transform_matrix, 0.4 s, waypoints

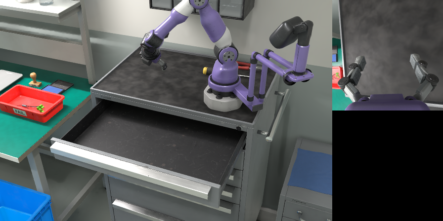R 199 -219 207, -28 -58 -76, -62 72 -31, 82. Camera 638 1170 963, -27 -78 -56, -94 35 -4
matrix: -0.729 -0.623 -0.285 0.199 -0.386 0.717 -0.580 -0.219 0.565 -0.313 -0.763 0.207; gripper: 0.082

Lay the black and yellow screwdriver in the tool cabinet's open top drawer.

matrix: -0.766 -0.172 -0.620 0.140 0.056 0.942 -0.331 -0.244 0.641 -0.288 -0.712 0.198; gripper: 0.062
